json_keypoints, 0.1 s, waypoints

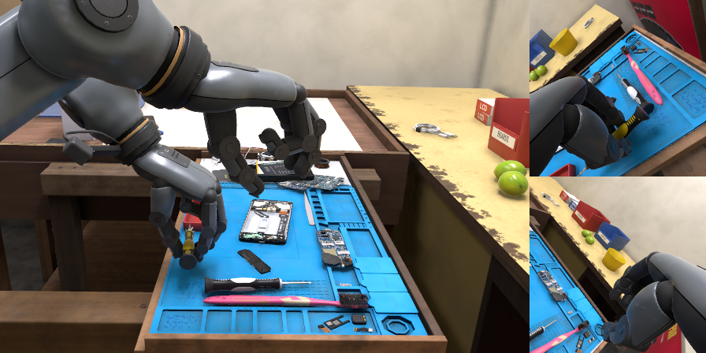R 647 -337 186, 35 3 -94, 93 8 35, 31, tips 17 23 123, 26 71 125, 6 70 124, -13 40 66. L 598 -199 38, 2 -2 -100, -92 39 -3, 8, tips 17 -32 123, 24 -57 125, 6 -56 124, -14 -42 56. Camera 451 -746 353, 39 85 -36, 91 -40 3
{"right": {"points": [605.5, -340.7, 298.3, 623.7, -339.6, 176.9, 671.2, -335.4, 194.8], "thumb": [16.8, 23.1, 123.2], "index": [25.7, 70.7, 124.6], "middle": [5.6, 70.4, 124.4], "ring": [-13.1, 40.3, 66.4]}, "left": {"points": [595.6, -196.1, 158.4, 585.5, -193.1, 38.0, 611.3, -204.2, 38.8], "thumb": [16.9, -32.0, 123.3], "index": [24.4, -57.1, 125.1], "middle": [5.6, -56.3, 124.4], "ring": [-13.5, -42.4, 56.2]}}

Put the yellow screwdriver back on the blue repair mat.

{"right": {"points": [606.5, -340.5, 298.9, 623.2, -339.5, 177.3, 671.6, -334.7, 195.0], "thumb": [17.0, 22.8, 123.2], "index": [25.5, 70.8, 124.5], "middle": [5.6, 70.5, 124.4], "ring": [-13.2, 40.4, 66.4]}, "left": {"points": [594.7, -196.6, 145.1, 588.6, -195.0, 24.9, 607.0, -203.0, 25.5], "thumb": [18.0, -43.9, 120.5], "index": [24.4, -51.9, 123.6], "middle": [5.6, -50.9, 122.7], "ring": [-13.3, -41.7, 56.9]}}
